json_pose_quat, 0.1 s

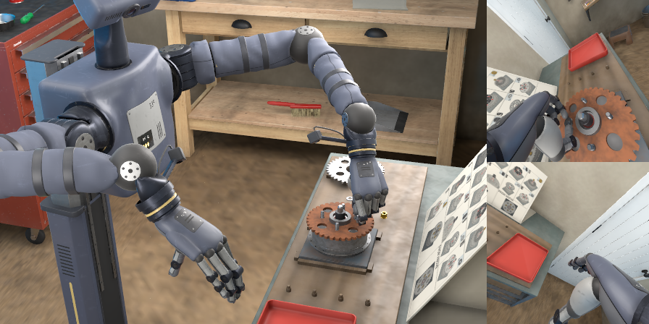R 468 -396 1106, 0 0 -100, 100 0 0, 96, tips 15 -12 123, 21 106 124, 4 106 125, -13 107 122, -28 104 102. L 588 86 954, 0 1 -100, -48 88 1, 5, tips 17 -33 106, 18 -62 108, 6 -44 63, -10 -42 57, -22 -41 52. Base. Camera 939 -1207 1826, -38 79 -48, 91 42 -4
{"right": {"position": [0.468, -0.396, 1.106], "rotation": [0.001, -0.707, -0.707, 0.000], "gripper": 0.096, "thumb": [0.015, -0.012, 0.123], "index": [0.021, 0.106, 0.124], "middle": [0.004, 0.106, 0.125], "ring": [-0.013, 0.107, 0.122], "little": [-0.028, 0.104, 0.102]}, "left": {"position": [0.588, 0.086, 0.954], "rotation": [0.003, -0.247, 0.969, 0.003], "gripper": 0.005, "thumb": [0.017, -0.033, 0.106], "index": [0.018, -0.062, 0.108], "middle": [0.006, -0.044, 0.063], "ring": [-0.010, -0.042, 0.057], "little": [-0.022, -0.041, 0.052]}, "base": [0.000, 0.000, 0.000]}

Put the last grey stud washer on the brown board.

{"left": {"position": [0.588, 0.087, 0.970], "rotation": [0.002, -0.256, 0.967, -0.001], "gripper": 0.000, "thumb": [0.018, -0.036, 0.104], "index": [0.018, -0.059, 0.106], "middle": [0.006, -0.045, 0.064], "ring": [-0.011, -0.043, 0.056], "little": [-0.022, -0.041, 0.053]}}
